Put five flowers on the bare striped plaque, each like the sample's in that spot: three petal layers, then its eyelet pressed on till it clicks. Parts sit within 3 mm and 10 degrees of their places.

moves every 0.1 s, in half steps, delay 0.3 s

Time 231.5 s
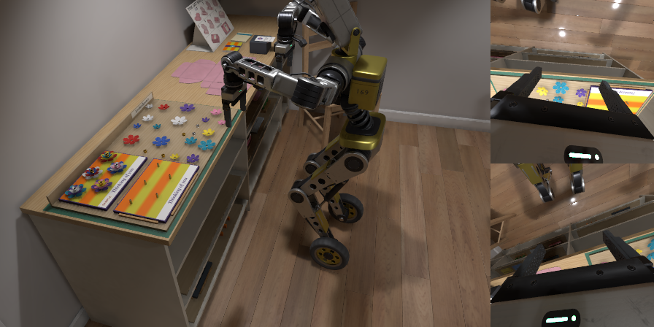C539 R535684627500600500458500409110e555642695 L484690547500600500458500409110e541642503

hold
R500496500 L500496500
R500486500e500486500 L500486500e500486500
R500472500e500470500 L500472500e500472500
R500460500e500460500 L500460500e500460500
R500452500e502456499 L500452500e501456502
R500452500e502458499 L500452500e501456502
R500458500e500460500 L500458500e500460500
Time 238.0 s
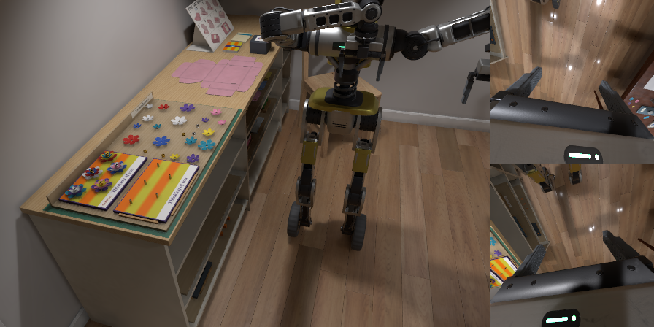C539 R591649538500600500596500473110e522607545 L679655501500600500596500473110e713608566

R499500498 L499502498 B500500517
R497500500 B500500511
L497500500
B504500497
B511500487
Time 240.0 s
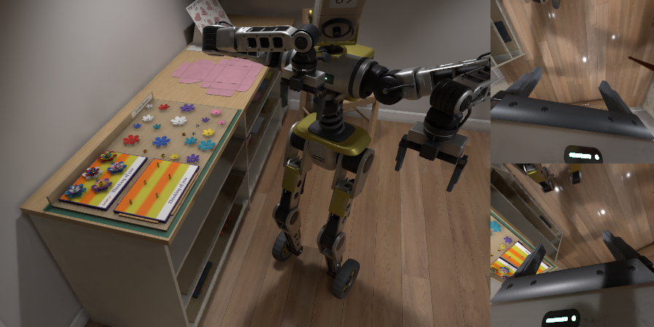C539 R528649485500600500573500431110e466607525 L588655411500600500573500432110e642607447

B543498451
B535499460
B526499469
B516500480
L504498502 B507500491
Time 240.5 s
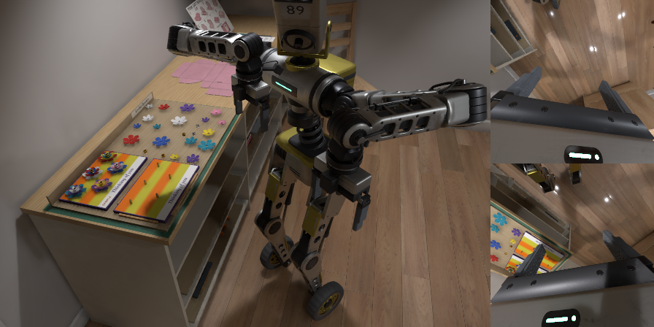C539 R492649476500600500555500416110e445607529 L533655391500600500555500416110e601607416

hold
R504500499 L506500501
hold
R499500498
hold
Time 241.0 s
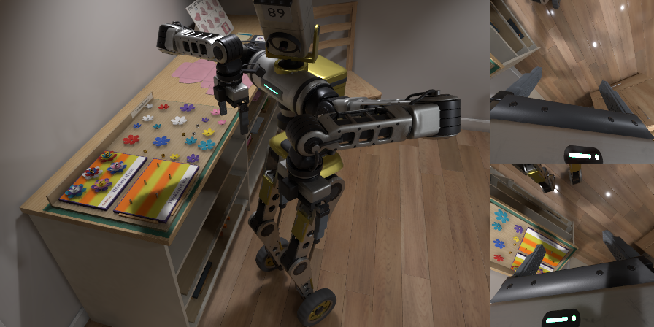C539 R487649476500600500552500414110e441607531 L525655389500600500552500415110e593608412

hold
R490504507500502500486
R479512518500506500472
R458522537500510500500
R441528552500512500500
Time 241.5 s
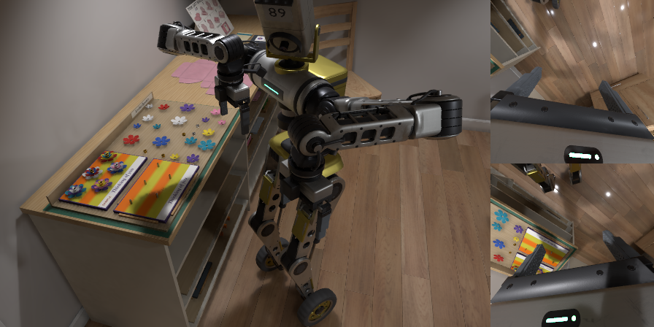C539 R486650477500600500551500414096e441608531 L525655389500600500552500414110e593608412

R433534563500516500500
R429538571500518500500
R428540574500518500500e470532603
R431540575500518500500
R433540578501518502500
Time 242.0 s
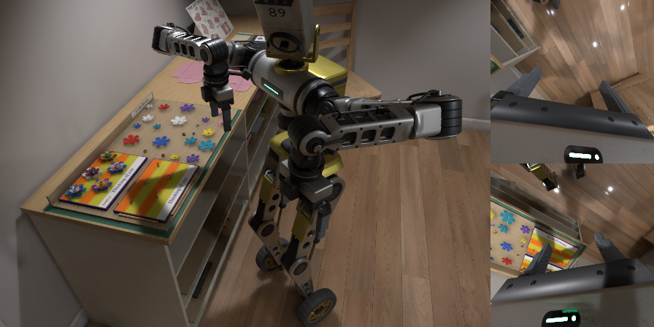C539 R473657489500600500541500409082e431615550 L525655389500600500552500414110e593608412

R436540581503520500500
R439540581502520499500
R443540583500520500500
R445542587501518502500e530532610
R448542587501518502500
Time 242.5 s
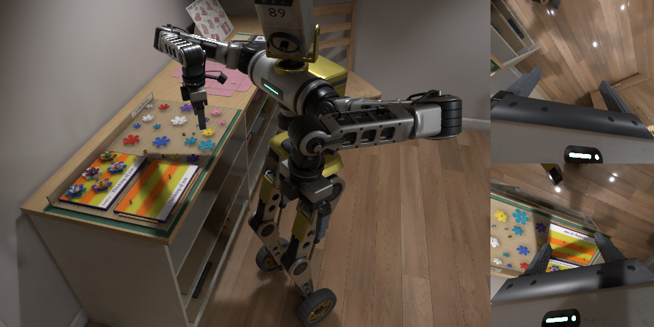C539 R454668511500600500524500403082e428626580 L525655389500600500552500414110e593608412

R451540587500520500500
R453542591500520500500
R457542593501520502500
R460542593501520502500
R461542595502520499500
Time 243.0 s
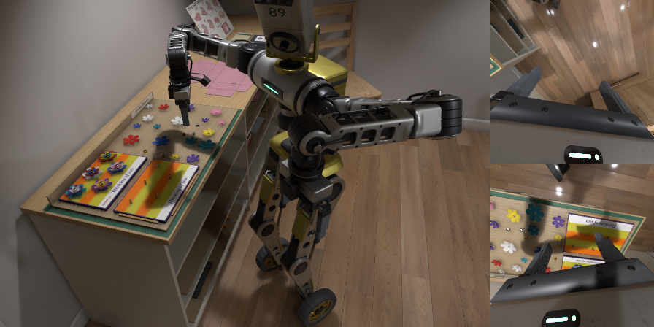C539 R439681537500600499504499400082e441635609 L525655389500600500552500415110e593608412

R464542595502520499500
R468542597501520502500
R471540597501520502500
R476540598500518500500e571508537 Le500500500
R476542598500518500500
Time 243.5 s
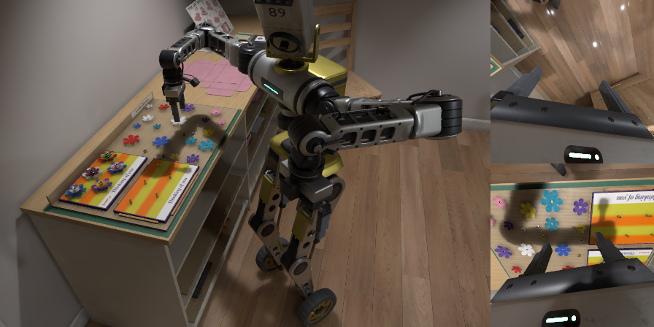C539 R429691561501600500487500401082e462640628 L525655389500600500552500415110e593608412

R479542598501520502500
R483542600501520502500
R486540601500520500500
R489540601500520500500e538500511
R492540602500518500500e534504509
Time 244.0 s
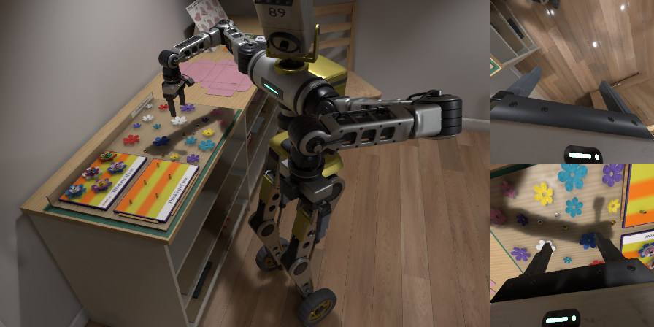C539 R423704591500600500467500406082e479640635 L525655389500600500552500415110e593608412

R493540600501518502500e528504507
R496540601501518502500e521502504
R497540602500518500500e514504502 Le502500499
R500540600500518500500e507506500
R501542594503518500500e494506499
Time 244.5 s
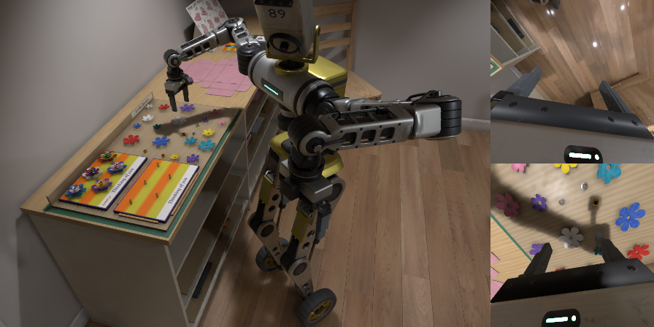C539 R421714616500600499452500412082e488640637 L525655389500600500552500414110e593608412

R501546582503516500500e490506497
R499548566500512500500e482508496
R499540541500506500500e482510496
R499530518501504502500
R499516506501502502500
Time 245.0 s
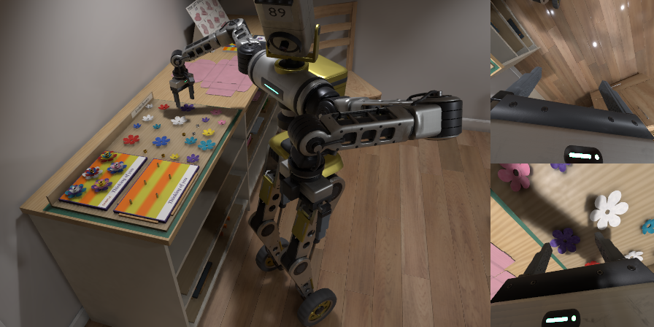C539 R421727643500600499438500421082e486642637 L525655389500600500552500415110e594608412

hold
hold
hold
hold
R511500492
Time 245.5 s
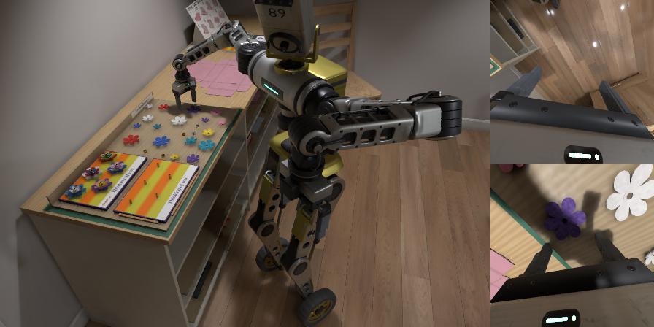C539 R421732645500600500437500422082e484644636 L525655389500600500552500414110e593608412

R527500482
R546500475
R559500468
R551500471
R534500479e531496501
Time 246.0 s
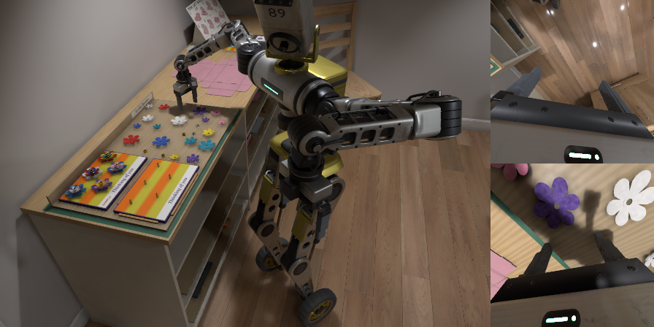C539 R424732643500600500437500422082e490642637 L525655389500600500552500415110e593608412

R517500490e516502501
hold
hold
hold
R506506495500502500500
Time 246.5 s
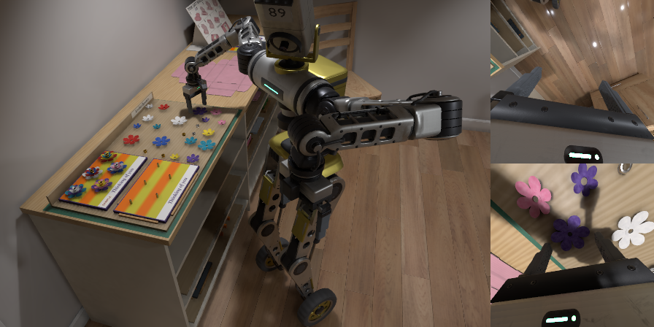C539 R434732637500600500437500422082e497640638 L525655389500600500552500415110e593608412

R513512490
R512518493
R506522498
R500514500
hold
hold
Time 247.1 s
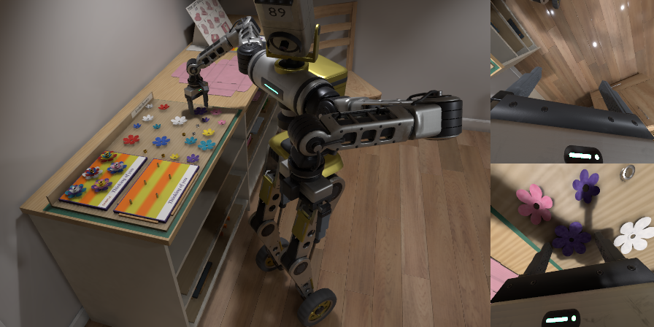C539 R437735636500600500436500423082e497641638 L525655389500600500552500414110e593608412

R500500500500500500497
R498500501502500499496
hold
R500500500500500500497
hold
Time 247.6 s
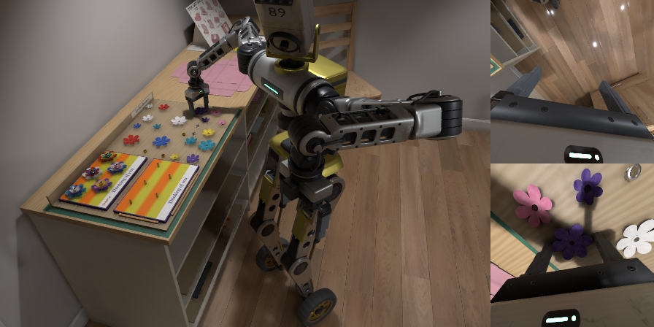C539 R436736636500600501436501423078e496641638 L525655389500600500552500415110e593608412

hold
R500498500
R500494500
R500480500
R502462499e521496502
R497454482500504500500
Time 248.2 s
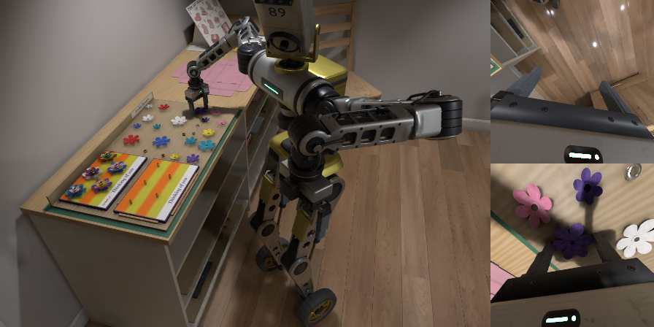C539 R436735636500600500436500423075e496641638 L525655389500600500552500414110e593608412

R493456458500508500500
R487468432499510498500
R484482412500512500500
R481494399500512500500e462508499
R480498394500514500500
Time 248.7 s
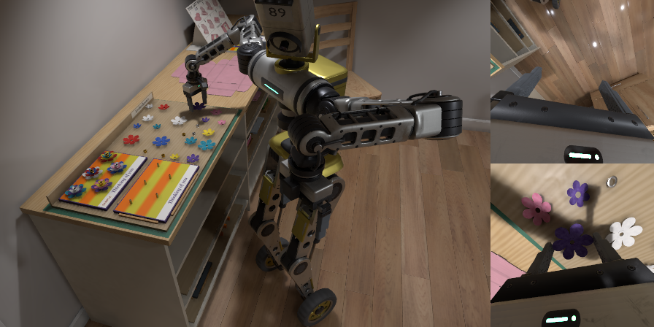C539 R435725630500600500433500426075e499638638 L525655389500600500552500414110e593608412

R479500396500514500500
R480500394499514498500
R479500393497516500500
R479500393498516501500
R479500396500514500500
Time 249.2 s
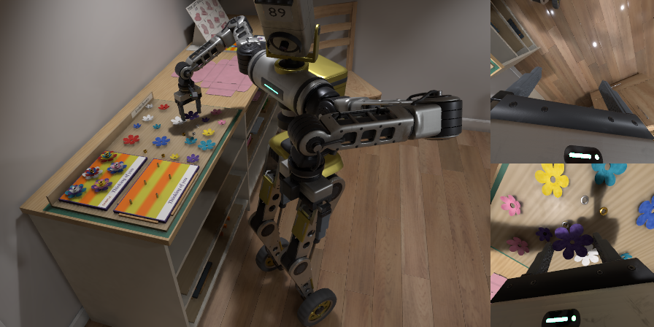C539 R429724599501600501424501435075e483640636 L525655389500600500552500415110e593608412

R479500396500514500500
R480500394498516501500
R482500396498516501500
R482500396500514500500
R480500394500514500500e416500425
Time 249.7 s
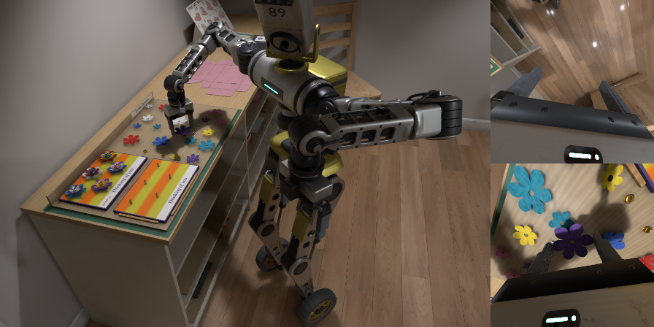C539 R424724573500600500416501445075e459642626 L525655389500600500552500415110e593608412

R480500394500514500500e425502417
R478498394498514501500e435502417
R480500394497514500500
R479500396498514501500
R482500396500514500500
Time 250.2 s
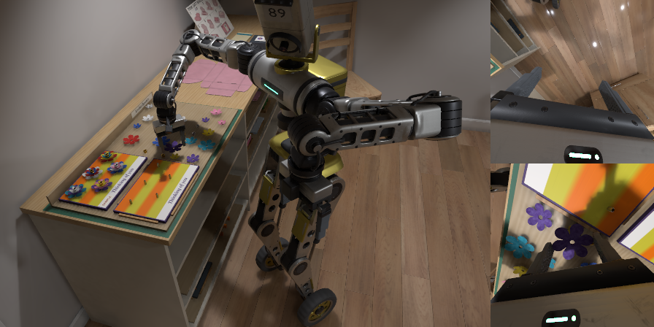C539 R418724541500600500409501459075e438643605 L525655389500600500552500414110e593608412

R480500394500514500500
R481500399500514500500
R483500408498514501500
R485500426498510501500
R490498450498506501500
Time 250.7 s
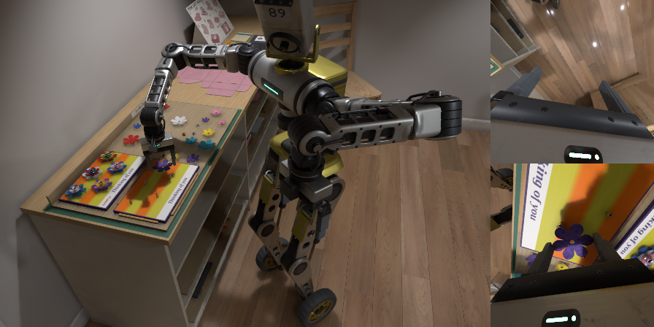C539 R413724515501600501405501470075e427645579 L525655389500600500552500415110e593608412

R495500474
R498500491
R499500498500500500500
hold
hold
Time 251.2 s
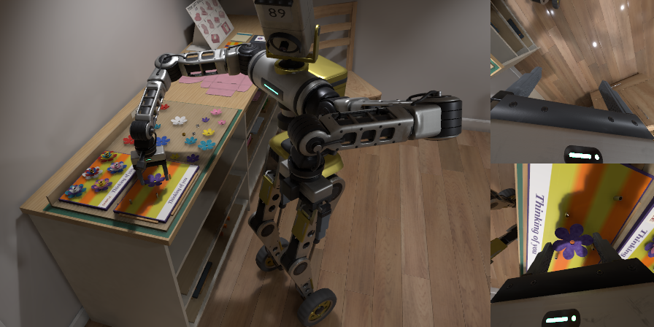C539 R410724500500600500403500477075e426647567 L525655389500600500552500414110e593608412

R504500489
R508500477
R510500460
R512502453
R509510466498500501500
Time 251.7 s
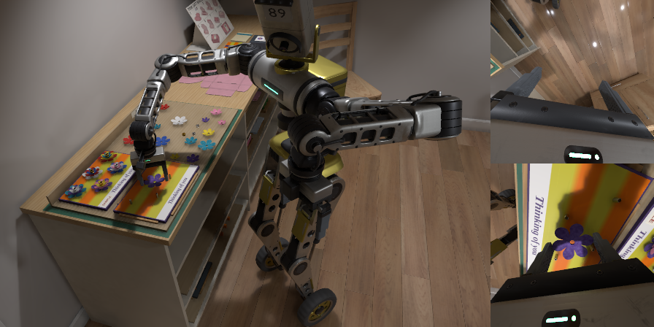C539 R411724498500600500403500477075e426647565 L525655389500600500552500415110e593608412

R505516484e501502482
R501518494
R500516497
R500520500
R498522501
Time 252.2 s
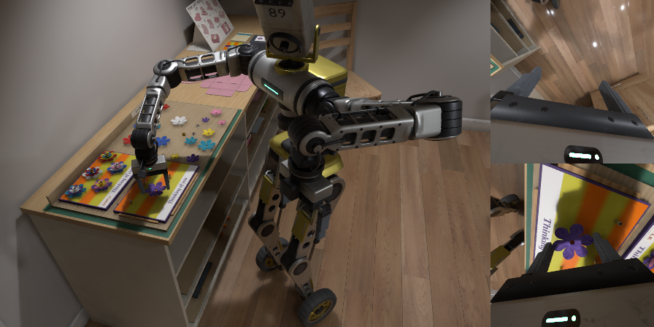C539 R413727490500600499403500477075e426648557 L525655389500600500552500414110e593608412

R498524501
R500520500500500500507
R502510499
hold
hold
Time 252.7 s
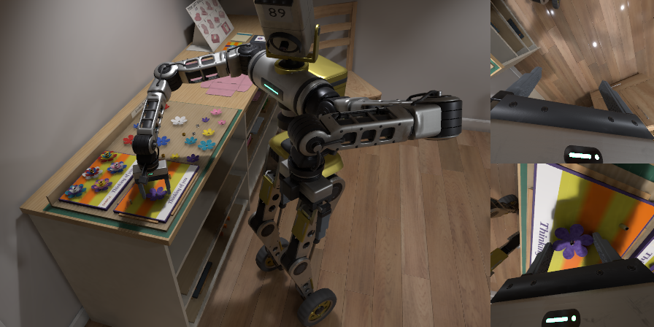C539 R413732490500600500403500477075e426651556 L525655389500600500552500414110e593608412

hold
hold
R500488500502500499500
R500474503
R502460506
R505454516500502500500
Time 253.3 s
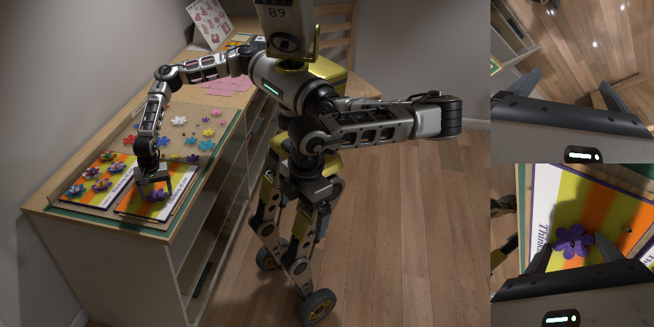C539 R413732490500600500403500477082e426651556 L525655389500600500552500414110e593608412

R512462546500504500500
R521476574500504500500
R527490592500506500500
R531498597502508499500
R530502600502508499500
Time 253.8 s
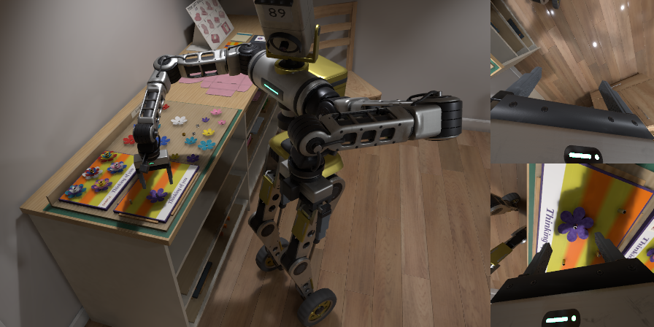C539 R416722500500600500402500479082e426645568 L525655389500600500552500414110e593608412

R532504601500506500500
R532504601500506500500
R532504601502506499489
R530504603502506499500
R530504603502508499487
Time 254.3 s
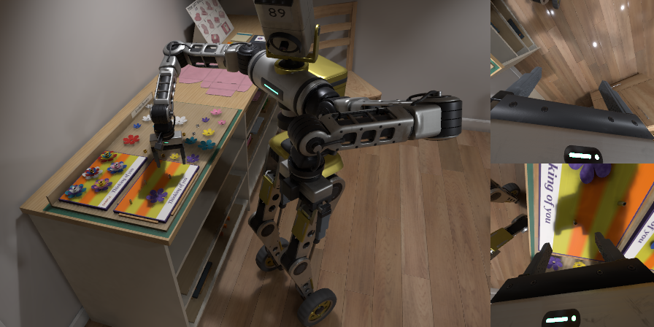C539 R425722530500600500401500486082e432644595 L525655389500600500552500414110e593608412

R532502601502508499500
R532502601502506499500
R530504603500506500500
R532504601500508500500
R532504601502508499500e610492560
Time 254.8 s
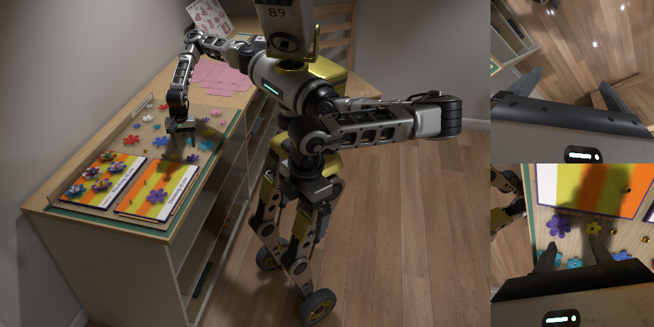C539 R434723558500600500400500493061e451643620 L525655389500600500552500415110e593608412

R529502601502506499500e613494550
R529502601500506500500
R530504603500508500500
R533504603503508500500
R532502601503508500500e599482508
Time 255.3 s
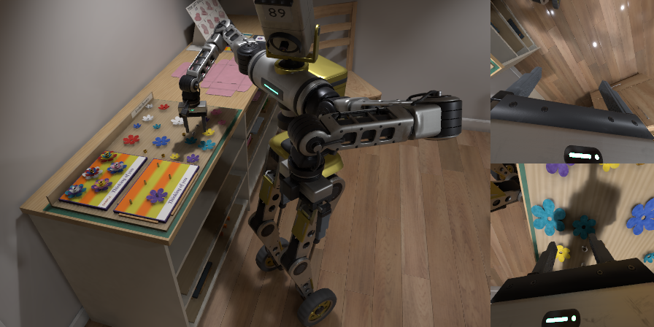C539 R441724583500600500400500499061e482640636 L525655389500600500552500415110e593608412

R530502603500506500500e590486500
R530504603500506500500e576482495
R530506600502506499500e562482493
R530508596502506499500e551492491
R525516584500506500500e532490493
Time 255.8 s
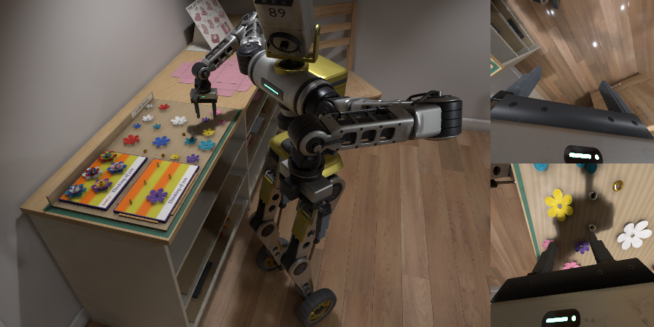C539 R450725611500600500400500505061e508635638 L525655389500600500552500415110e593608412

R520524570500506500500e500480497
R514528545e486486501
R506526521e487502502
R502514506
R500504500
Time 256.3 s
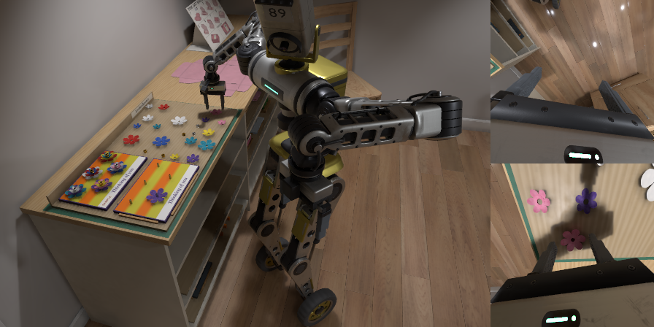C539 R456730632500600500401500510061e514631636 L525655389500600500552500414110e593608412

hold
hold
R497508500
R496514498
R497516500
R500516500
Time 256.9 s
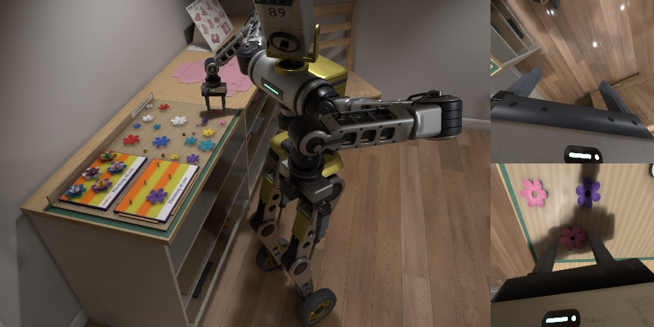C539 R457732633500600500401500510061e513632637 L525655389500600500552500414110e593608412

hold
hold
R500500500
R500500500500500500497
hold
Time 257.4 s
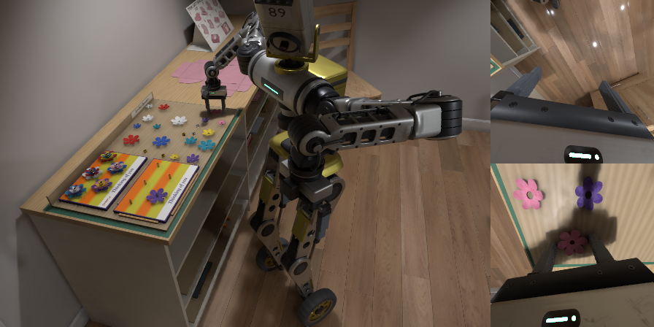C539 R456735632500600500401500510061e511633637 L525655389500600500552500414110e593608412

R500500500500500500497
hold
hold
hold
R500498500
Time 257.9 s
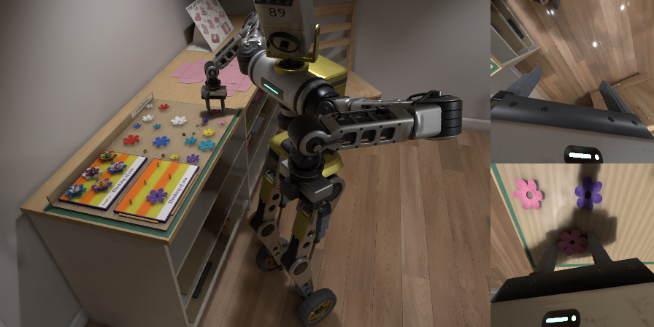C539 R456735632500600500401500511056e511633637 L525655389500600500552500414110e593608412

R500492500
R499480498
R499462496
R496454481e516486495
R486458455500502500500e506492498
R477470430498504501500
R472486410500504500500
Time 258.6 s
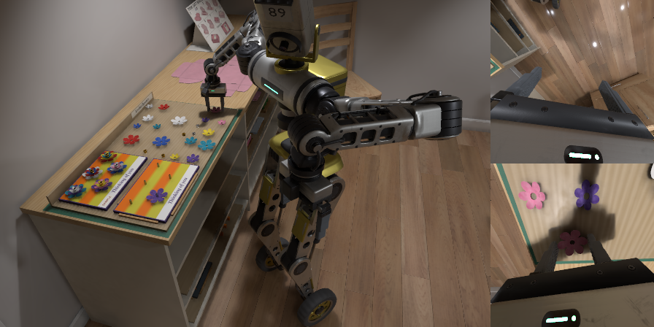C539 R456728631500600500401500510056e514630636 L525655389500600500552500415110e593608412

R470496400500504500500
R470500397500504500500e436522508
R469500396500504500500e426530505
R467500397500504500500e412528499
R467500397500504500500e404528492
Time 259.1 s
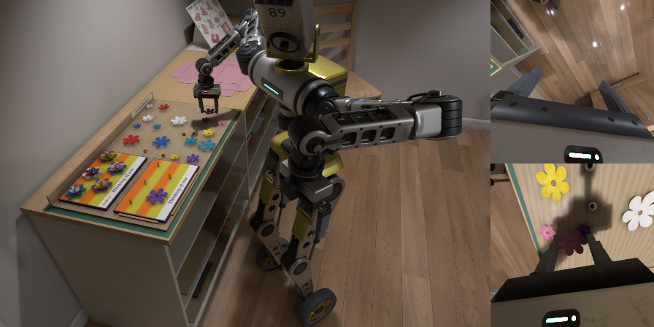C539 R448724607500600500401500514056e502632638 L525655389500600500552500414110e593608412

R469500396498506501500
R469500396
R469500396500504500500
R469500396500506500500
R469500396
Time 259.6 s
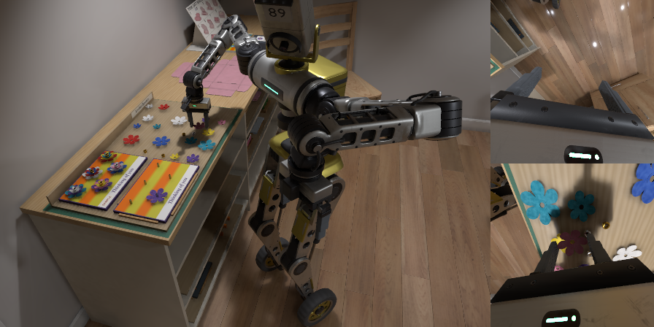C539 R440724578500600500402500518056e475640634 L525655389500600500552500414110e593608412

R469500396497504500500
R469500396497504500500
R470500397500504500500
R470500397500504500500e426502405
R467500397500504500500e436502403
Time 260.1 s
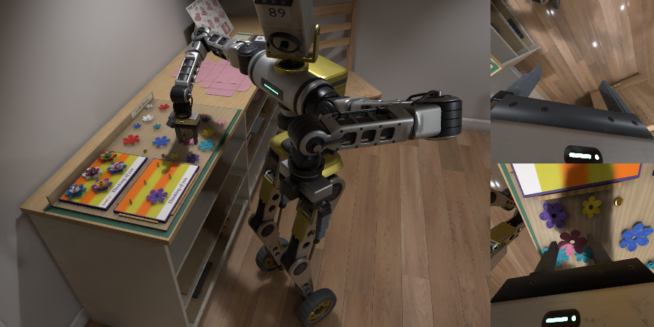C539 R432724552500600500402500522056e446644615 L525655389500600500552500414110e593608412

R467498397498504501500e449508403
R470500397498504501500e459512403
R470500397498504501500e466506403
R471500399500504500500
R473498408
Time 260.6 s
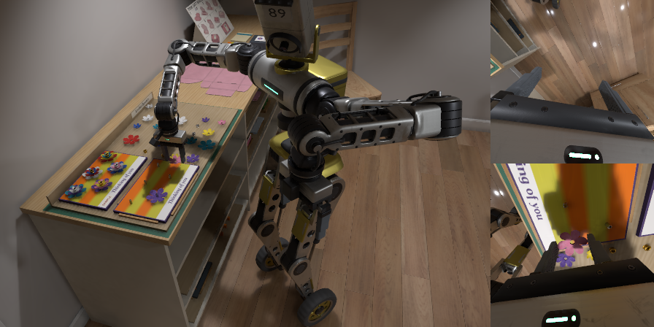C539 R423724524500600500403500525056e430646589 L525655389500600500552500415110e593608412

R479500428498502501500
R484500452498502501500
R491500474
hold
R500500500
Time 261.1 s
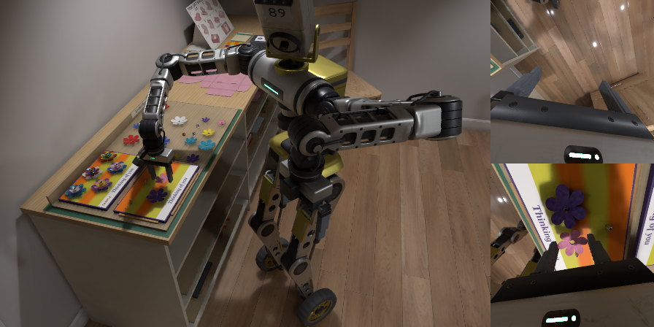C539 R416724500500600500404500529056e426648567 L525655389500600500552500414110e593608412

hold
R500500500
R498500494
R495500484
R493502470
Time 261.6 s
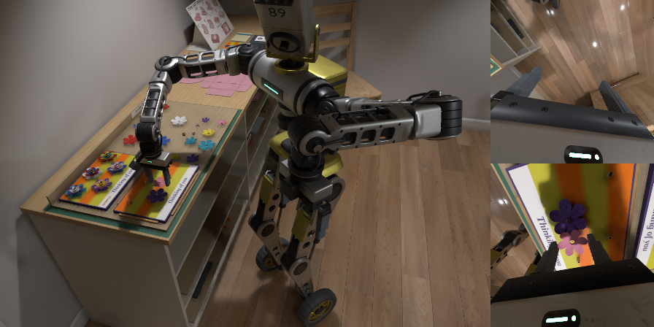C539 R415724498500600500404500529056e426648566 L525655389500600500552500415110e593608412

R490504460
R490508467
R495514484
R498518494
R499520498
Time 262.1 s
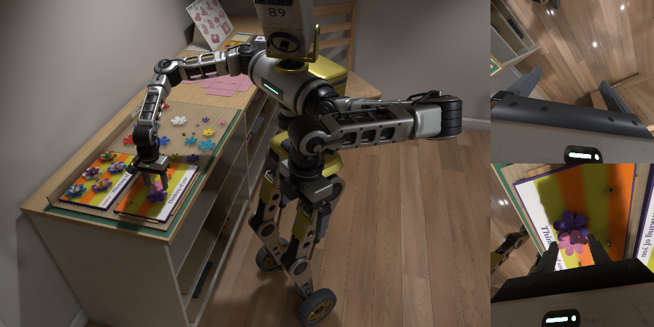C539 R413725491500600501404500529056e426649558 L525655389500600500552500415110e593608412

R498520501
R500520500
R500514500498500501506
hold
hold
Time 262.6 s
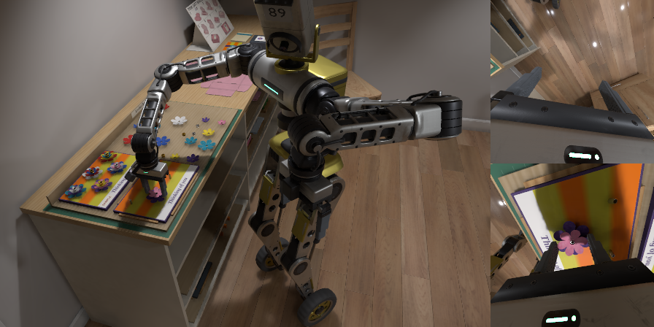C539 R413730490500600500404500529056e427652557 L525655389500600500552500414110e593608412

R500500500
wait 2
R500488500
R501474502502500499500
R502462516502498499500
R504462535500494500500
